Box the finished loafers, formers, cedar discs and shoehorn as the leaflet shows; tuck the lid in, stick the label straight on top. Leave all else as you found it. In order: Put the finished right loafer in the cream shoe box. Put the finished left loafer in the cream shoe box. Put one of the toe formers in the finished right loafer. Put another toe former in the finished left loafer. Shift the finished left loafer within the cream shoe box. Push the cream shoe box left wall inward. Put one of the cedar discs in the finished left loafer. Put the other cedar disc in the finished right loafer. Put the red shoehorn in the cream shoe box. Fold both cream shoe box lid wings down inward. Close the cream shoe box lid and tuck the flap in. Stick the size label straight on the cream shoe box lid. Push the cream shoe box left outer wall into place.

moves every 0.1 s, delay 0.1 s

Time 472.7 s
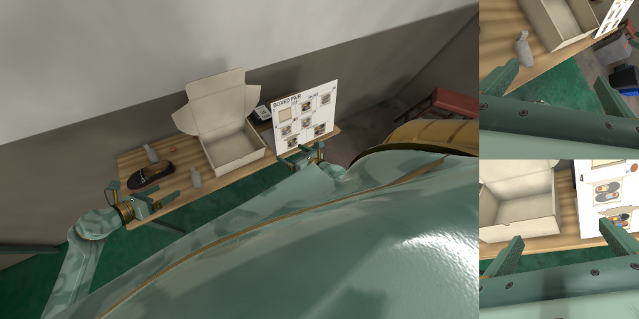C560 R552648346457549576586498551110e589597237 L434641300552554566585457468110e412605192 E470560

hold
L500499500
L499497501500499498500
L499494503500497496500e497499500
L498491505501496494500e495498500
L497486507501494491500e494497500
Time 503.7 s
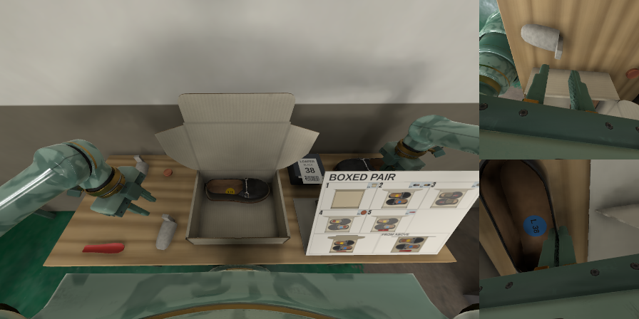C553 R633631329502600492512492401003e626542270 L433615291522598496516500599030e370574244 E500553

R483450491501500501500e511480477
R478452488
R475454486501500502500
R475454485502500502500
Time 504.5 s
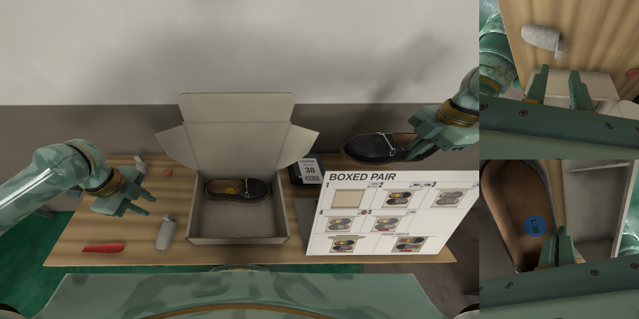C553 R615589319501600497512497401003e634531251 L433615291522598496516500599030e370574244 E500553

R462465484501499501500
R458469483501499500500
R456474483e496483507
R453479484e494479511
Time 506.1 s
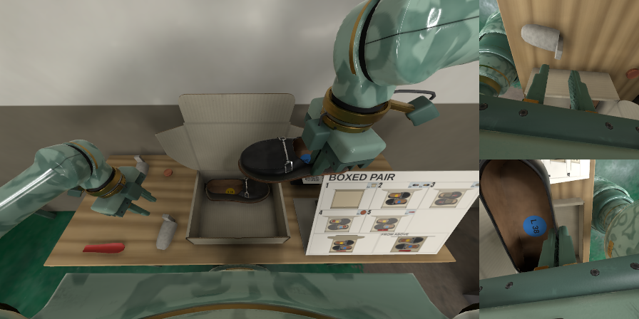C553 R533569294505600501515500401003e600498285 L433615291522598496516500599030e370574244 E500553

R457527489499501501500e452507528
R462534489498501502500e455516526
R467540490498501502500e460523524
R474545493498501502500e466529521
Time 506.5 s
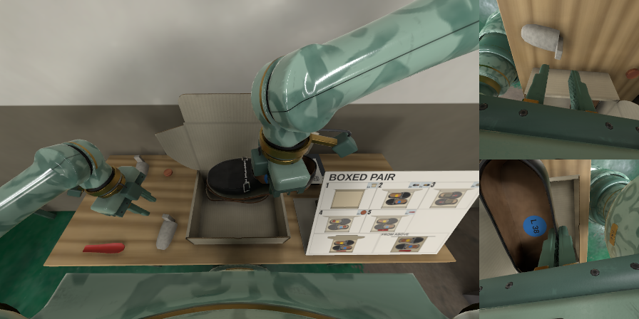C553 R514581289505600498515497401003e578501298 L433615291522598496516500599030e370574244 E500553

R480548495497502502500
R486549497497502502500
R491548498498502502500
R494539497
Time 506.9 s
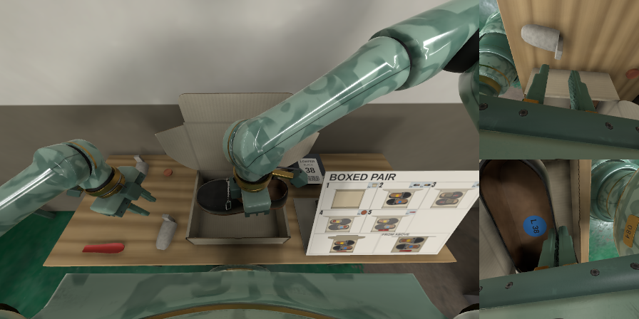C553 R505602287503600493512493401003e566515306 L433615291522598496516500599030e370574244 E500553

R496526498499501502500
R498513499
hold
hold
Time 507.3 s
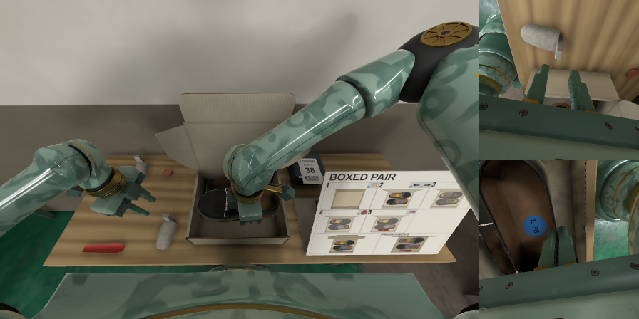C553 R503615286501600491511491401003e563526309 L433615291522598496516500599030e370574244 E500553

hold
hold
R499510501499500500500
R498522502498500500500
R498530501
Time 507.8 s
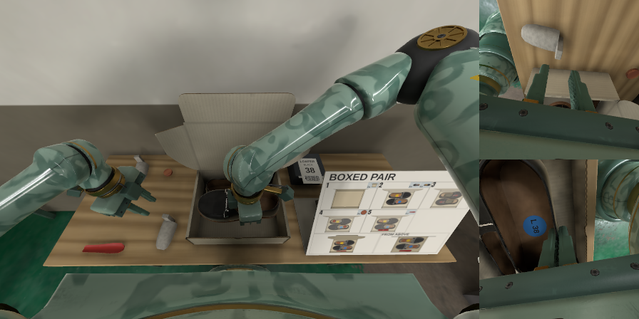C553 R503617286501600491511490401003e563527309 L433615291522598496516500599030e370574244 E500553

R499534500500500501500
R500535499
R500532500
R500524502
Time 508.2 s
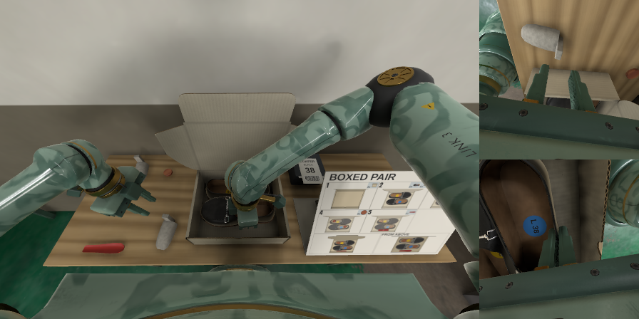C553 R502632287501599489511489401003e561540310 L433615291522598496516500599030e370574244 E500553

R500515504
R500509504
R500506503500500500517
R501505503
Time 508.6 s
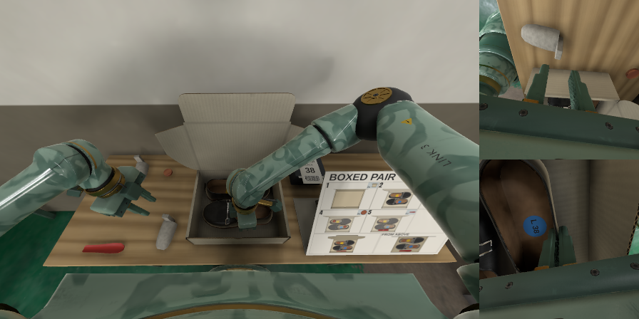C553 R502640288501599489511489401003e560546309 L433615291522598497516500599030e370574244 E500553

hold
hold
hold
hold
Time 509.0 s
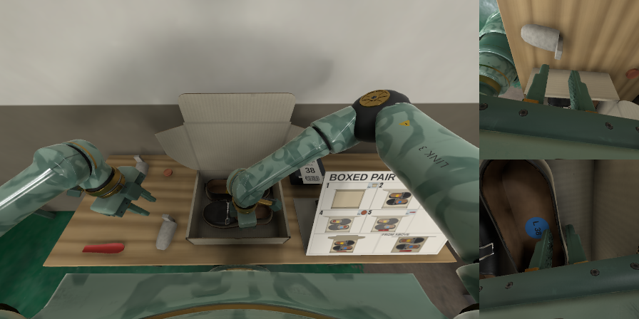C553 R502642289501599489511489401020e560547309 L433615291522598496516500599030e370574244 E500553

hold
R500487501 L502512499
R499473502 L504524498
R499463502 L505532498e514524487
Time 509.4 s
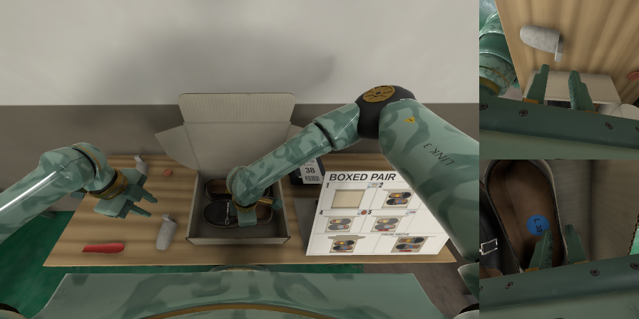C553 R502637289501599489511489401020e561545309 L434619291522598496516500599030e370576243 E500553

R501458502500500500500 L505536498e517527485
R504455502 L506535498
R510453502501500500500 L507530499
R521457504503500500500 L506522499
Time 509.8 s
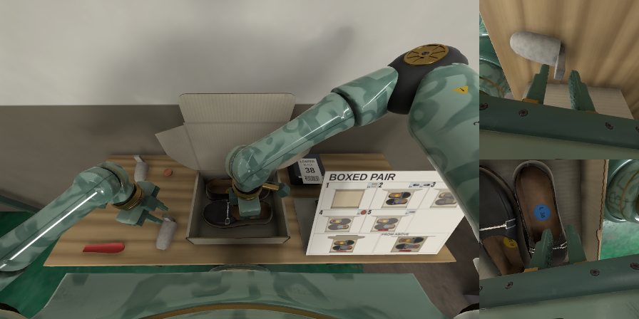C553 R504619290501599490511490401020e564531309 L436634290522597496516501599030e377587238 E500553

R531462507503499500500 L504515499501500500497
R536465508504498500500 L502508499
R538466509504499499500 L501502500500500500497
R538467509504499499500 L500499500
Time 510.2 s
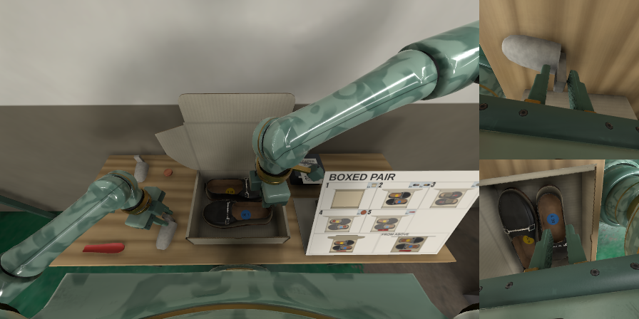C553 R517602294500600496512496401020e579516304 L437640290522597496516500599024e381591235 E500553

R539467509504499499500 L500499500500500500497
R540468509505499499500
R540470509505500499500 L500499500500500500497
R541472510505500499500
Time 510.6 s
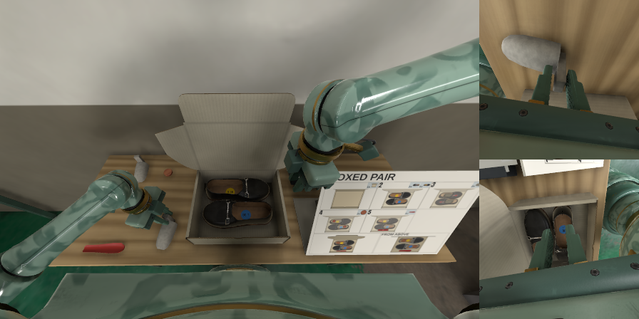C553 R534587298500600504514504401020e599507291 L438640290522597496516500599018e381591235 E500553

R542473510505500499500 L500500500500500500497
R543474510505501499500
R544476510506502499500 L500499499500500500497
R546479510507502499500 L500499499
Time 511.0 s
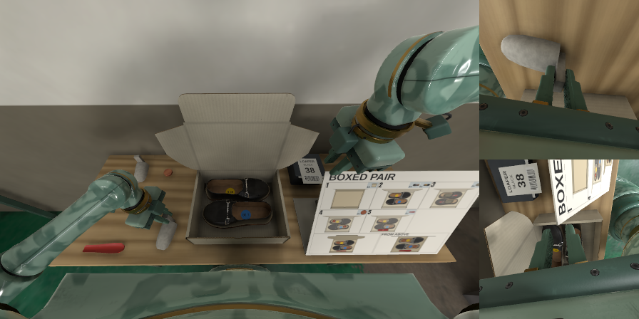C553 R553575302500599512512512402020e618507273 L438640290523597496516500599013e381591235 E500553

R548481509508501499500 L500500500500500500497
R548483507510501498500
R547486505511501497500
R538491503509500496500
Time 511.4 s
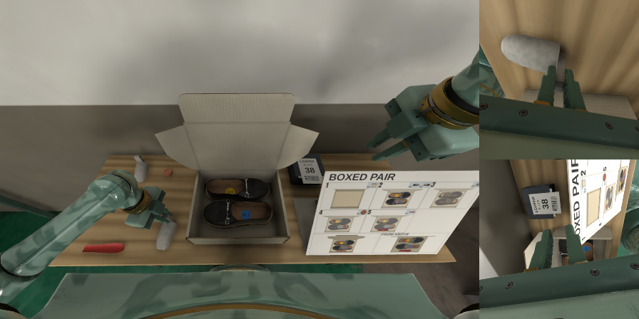C553 R574567306501597526511526404020e631518253 L437640290523597496516500599013e380591235 E500553

R527495501507500497500
R514498500504501498500
R505499500
hold
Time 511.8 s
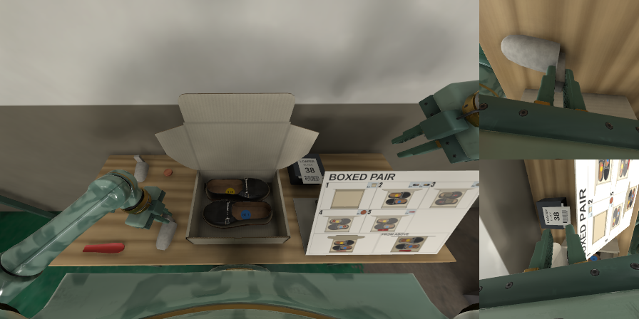C553 R583565306504594534511534407020e636529243 L437640290523597496516500599013e380591236 E500553

hold
L498488499e496496502
L496475500e490488506
L494463501500499500500e484478512
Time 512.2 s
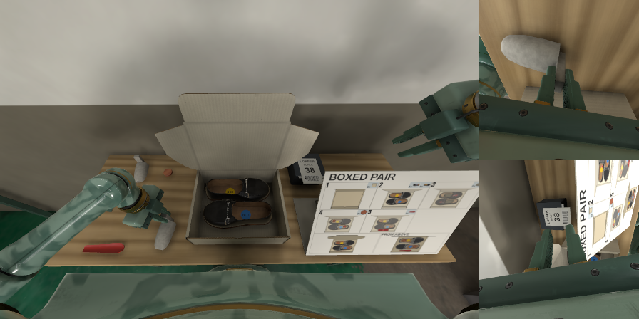C553 R584565306505594534511534406020e636529243 L437636290523597496516500599013e380590236 E500553

L494455503499496501500e480472518
L503455508498487502500e487476530
L515459512497478502500e497483540
L524465514496472503500e506488547
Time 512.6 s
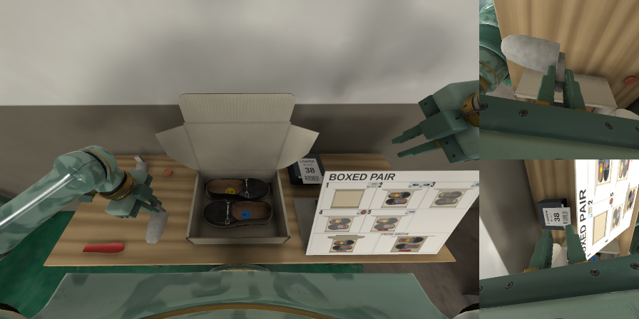C553 R584565306505594534511533406020e636529243 L437618293521598498502501600013e373580244 E500553

L528471514496469503500e513490549
L529477510497468503500e516491546
L529483506498468503500e518490543
L529489502499468502500e519491538
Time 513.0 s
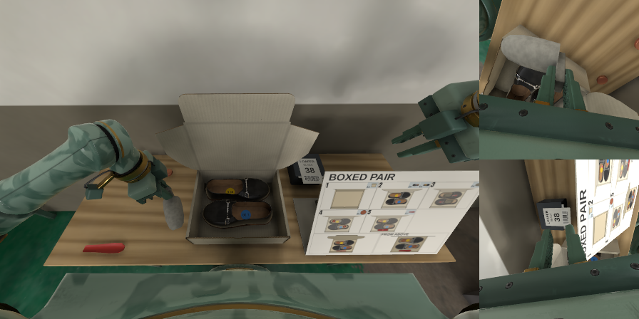C553 R584565306505594534511533406020e636529243 L449606298514599503456504590013e378575266 E500553

L529493499500468502500e522491535
L528497503501468502500e525492533
L528501509502468501500e527494530
L527505516503467500500e528496527
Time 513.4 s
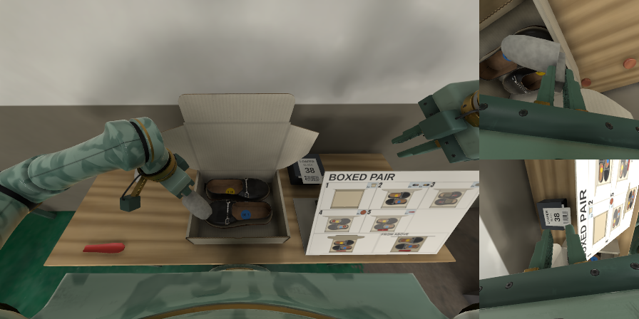C553 R584565306505594534511534406020e636529243 L462604300507599509418500558013e388571282 E500553

L526506523504468499500e528498523
L525507527505469498500e528501519
L522508529506472498500e526503514
L517507524505478498500
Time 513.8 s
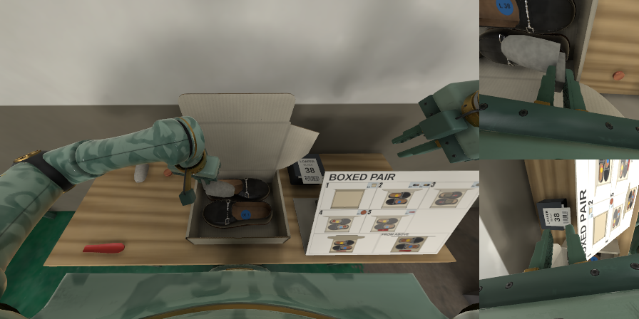C553 R584565306505594534511533406020e635529243 L473607310500598518401498513013e401569293 E500553

L511504516504485498500
L505502508503493498500
L501500503501498499500
L500500500
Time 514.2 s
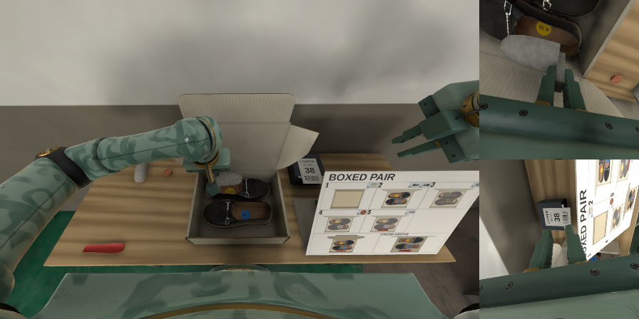C553 R584565306505594534511533406020e635529243 L477609316498597523400499494013e408570296 E500553

hold
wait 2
L497513501501502499500
L495526503502504499500
L495531503502504500500
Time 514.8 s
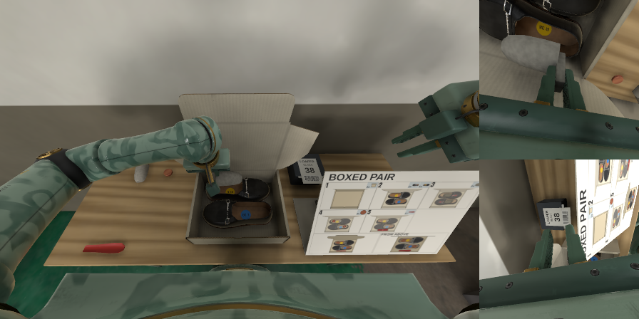C553 R584565306505594534511534406020e635529243 L477612317499597523400500496013e407572294 E500553

L497532501501503500500e499526481
L500532500e502524482
L504530500e505519487
L509525500
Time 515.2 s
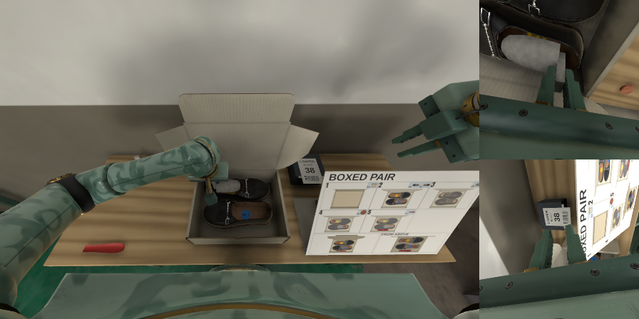C553 R584565306505594534511534406020e636529243 L476626318500597524400500500013e407584287 E500553

L514521500
L519516499
L522511499
L524506499
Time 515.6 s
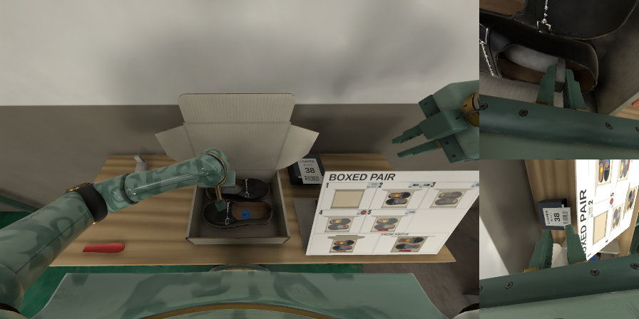C553 R584565306505594534511533406020e636529243 L482636318500597524400500500013e413589285 E500553

L524502500
L520500500
L515500499500500499510
L508500499500500499508
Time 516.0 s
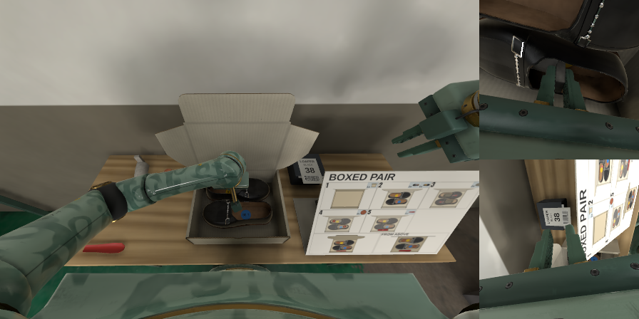C553 R584565306505594534511533406020e635529243 L492637318500597525400500500013e422591287 E500553

L502497500
L500480500
L496466499
L482474499
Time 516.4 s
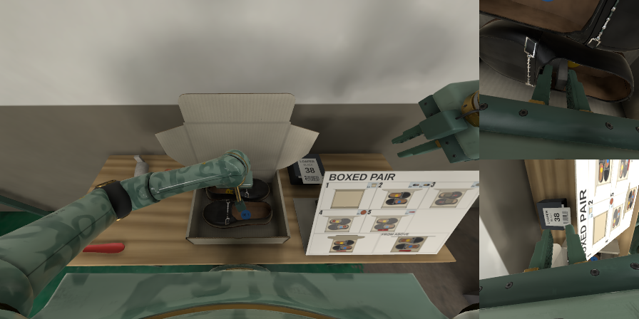C553 R584565306505594534511533406020e636529243 L494634317501597524400501500021e424590288 E500553

L470492500
L477515501
L492530501
L505522500
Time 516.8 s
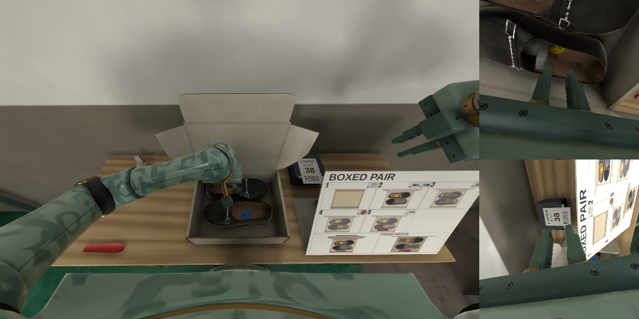C553 R584565306505594534511534406020e636529243 L486630318501597524400501500021e416588287 E500553

L513508499
L514501499
L510500500
L506500500
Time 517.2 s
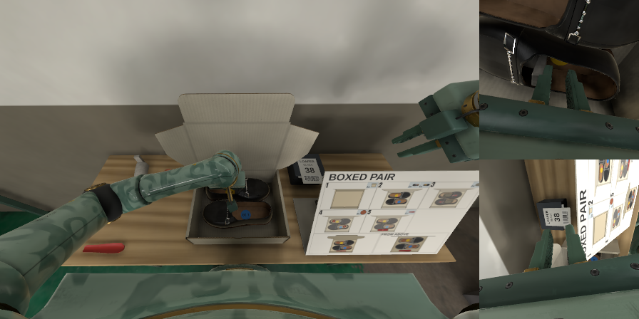C553 R584565306505594534511534406020e635529243 L489637317501597524400501500021e419591286 E500553

hold
hold
hold
L497487496500500501500
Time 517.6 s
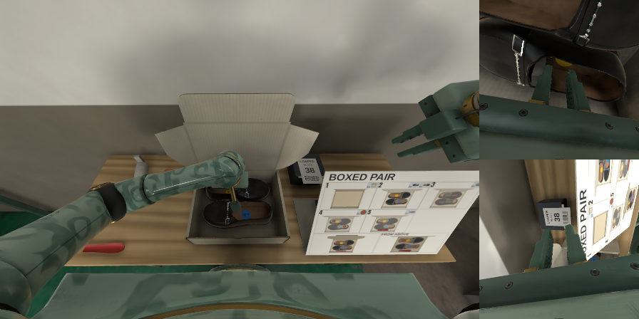C553 R584565306505594534511533406020e635529243 L491637317501597524400501500021e421591286 E500553

L494474491
L495466485
L494461481500499500517
L482465486
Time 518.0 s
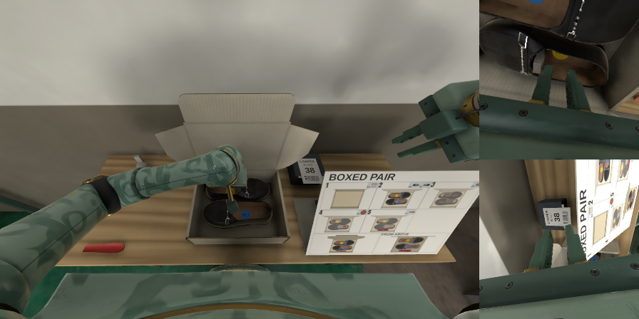C553 R584565306505594534511533406020e636529243 L489625313501597525400501500021e419587289 E500553

L468474495e470481503
L456486506500499500500e461490489
L450495513e457496479
L447497514500498500500e456495474
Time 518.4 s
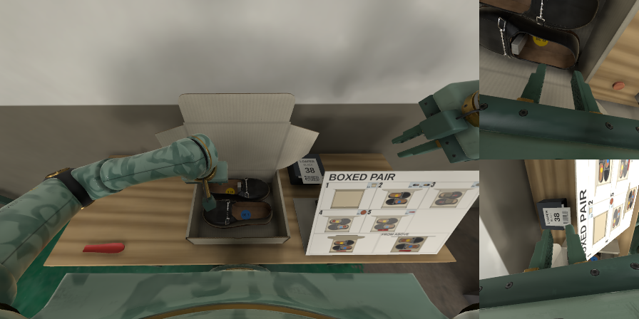C553 R584565306505594534511534406020e636529243 L474615313501597525400501499038e407580289 E500553

L447495513e458491473
L447492509500499500500e460487472
L447489505500498501500e461483471
L447486501500498501500e463479470
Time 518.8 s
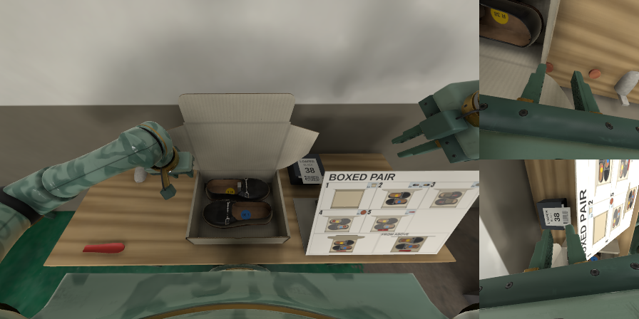C553 R584565306505594534511534406020e636529243 L450613317501597525400502496038e387576277 E500553

L449485500500498501500
L449488505500498501500
L449493513500498500500
L451500522500498500500
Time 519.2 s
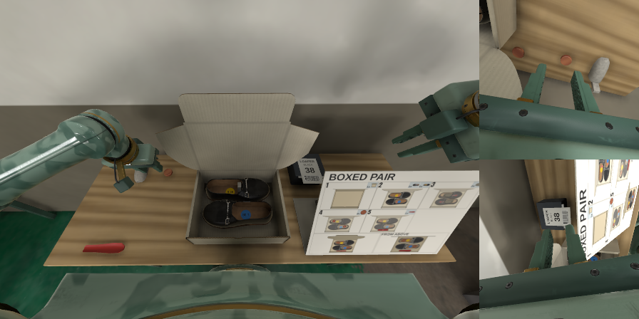C553 R584565306505594534511534406020e636529243 L427607319499597525400501493038e372566263 E500553

L453504528500498501500
L456507531
L460509534501499501500
L462512536501498501500
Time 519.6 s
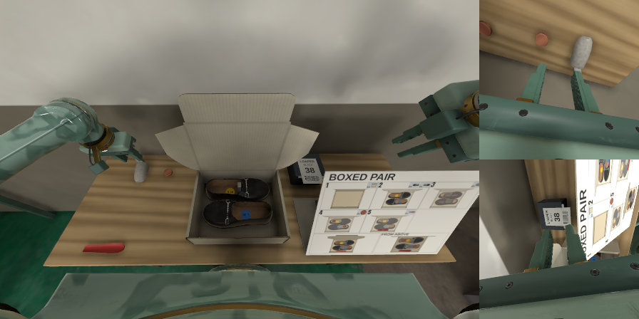C553 R584565306505594534511534406020e636529243 L407610332499597524400501491038e368562258 E500553

L464512535
L473510528500499501500
L482507520
L491503511
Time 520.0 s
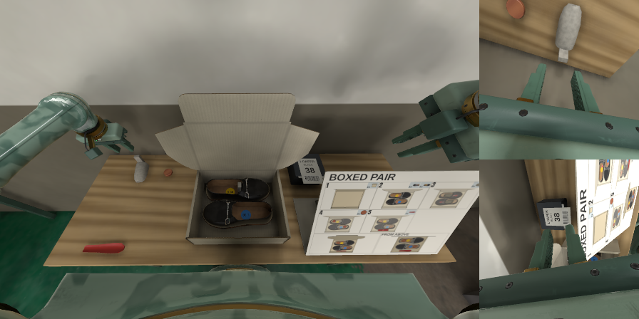C553 R584565306505594534511533406020e636529243 L393614345498597524401500489038e372565263 E500553

hold
hold
hold
hold
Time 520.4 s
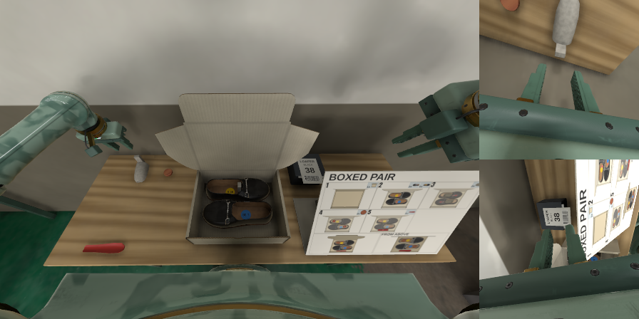C553 R584565306505594534511534406020e636529243 L391615347497597524401500489038e373566264 E500553

hold
L499513504
L498526509500499500500
L497535512
L496539513500499500500
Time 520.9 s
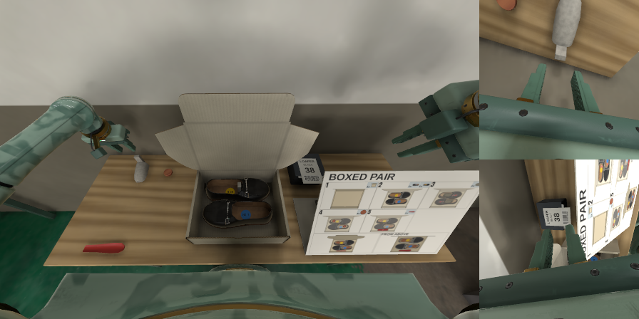C553 R584565306505594534511534406020e636529243 L391621349497597524401500489038e375569266 E500553

L497537512
L498532509
L499525506
L499518504
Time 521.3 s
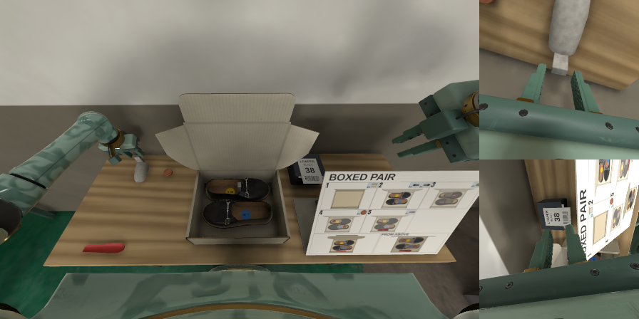C553 R584565306505594534511533406020e636529243 L390637354497597523401500488038e381576270 E500553

L499509502
hold
hold
L500499500500499500497
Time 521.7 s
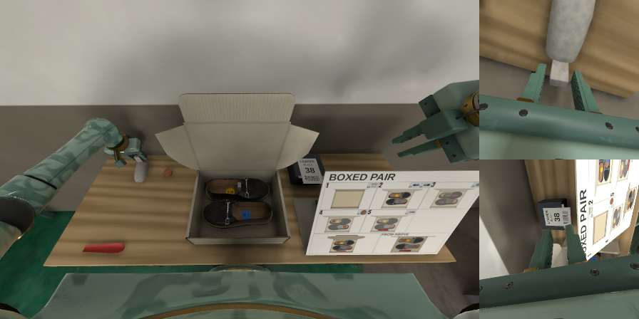C553 R584565306505594534511534406020e636529243 L389642355497597524401500488038e384578271 E500553

hold
L501500500500500500497
hold
L500499499500500500497
